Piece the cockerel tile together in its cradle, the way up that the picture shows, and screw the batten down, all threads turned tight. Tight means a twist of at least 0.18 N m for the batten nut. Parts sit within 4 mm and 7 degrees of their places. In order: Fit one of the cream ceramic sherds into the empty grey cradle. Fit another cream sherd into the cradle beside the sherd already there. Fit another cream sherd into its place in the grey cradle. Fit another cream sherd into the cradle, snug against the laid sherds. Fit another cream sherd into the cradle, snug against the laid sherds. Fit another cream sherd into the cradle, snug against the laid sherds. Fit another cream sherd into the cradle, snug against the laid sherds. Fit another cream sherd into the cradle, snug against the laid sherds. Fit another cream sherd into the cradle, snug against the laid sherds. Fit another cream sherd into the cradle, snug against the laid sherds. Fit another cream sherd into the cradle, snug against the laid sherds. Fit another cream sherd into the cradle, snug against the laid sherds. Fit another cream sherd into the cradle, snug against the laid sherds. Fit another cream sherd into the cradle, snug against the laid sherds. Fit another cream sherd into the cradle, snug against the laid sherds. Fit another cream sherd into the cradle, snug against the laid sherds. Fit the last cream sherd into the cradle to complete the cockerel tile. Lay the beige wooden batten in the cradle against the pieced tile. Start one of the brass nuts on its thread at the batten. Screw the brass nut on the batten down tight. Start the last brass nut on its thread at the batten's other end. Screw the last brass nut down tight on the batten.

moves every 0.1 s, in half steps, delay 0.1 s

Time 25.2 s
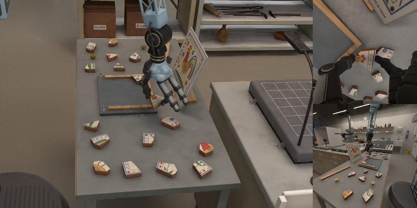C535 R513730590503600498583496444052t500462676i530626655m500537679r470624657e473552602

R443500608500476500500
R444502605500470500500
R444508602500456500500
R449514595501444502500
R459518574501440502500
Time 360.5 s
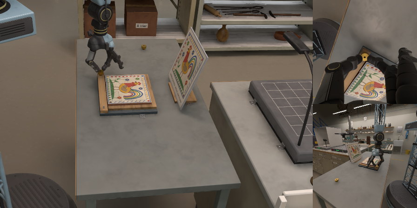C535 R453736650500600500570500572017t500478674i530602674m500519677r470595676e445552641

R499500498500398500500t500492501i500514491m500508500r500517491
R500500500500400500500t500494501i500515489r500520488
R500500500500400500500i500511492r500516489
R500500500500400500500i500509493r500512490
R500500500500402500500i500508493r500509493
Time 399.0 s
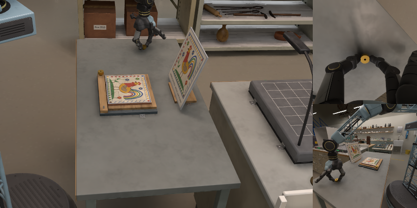C535 R504747735504600504574494567022t500477676i530625656m500522679r470626655e440612659

R499470498
R496440491
R495416482e488394503
R493402471e484380501
R490398462e484378494
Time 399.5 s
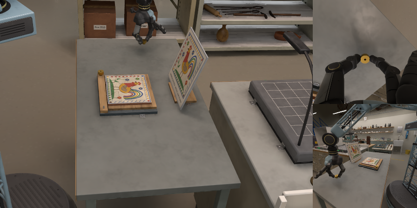C535 R503733732504600505574494567022t500477676i530626656m500522679r470626655e438590660

R491396456500502500500
R490390452
R487394442498502501500
R484404430497504502500
R480422413497504502500
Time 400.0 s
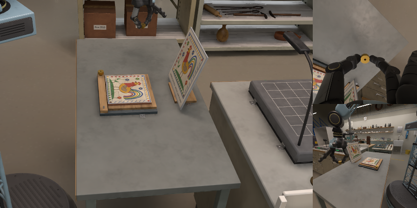C535 R499705719505600505575493566022t500477676i530626656m500522679r470626655e434556652

R475442395498504501500
R472464382498504501500
R470482379497504502500
R470496379497504502500
R469500377498504501500
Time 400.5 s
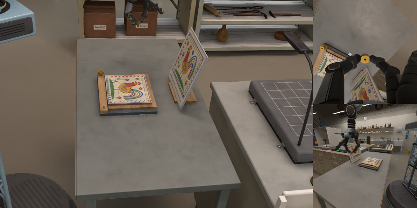C535 R492693689505600505577493563022t500477676i530626656m500522679r470626655e432533638

R470500375498504501500
R470500375498506501500
R471500376498506501500
R472500378498504501500
R471500376498504501500
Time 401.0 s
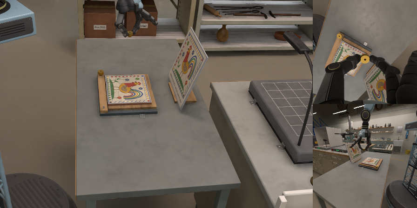C535 R484694656506600504580493560022t500477676i530626656m500522679r470626655e436520622

R471500376499504503500
R469500377499504503500
R471500376498504501500
R469500377498504501500
R470498379498506501500
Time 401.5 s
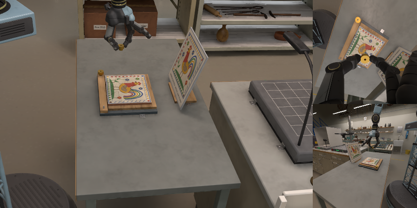C535 R475694622505600504582493557022t500477676i530626656m500522679r470626655e443513601

R470500379498506501500
R471500381498504501500
R471500388498504501500
R474500400
R481500422498502501500
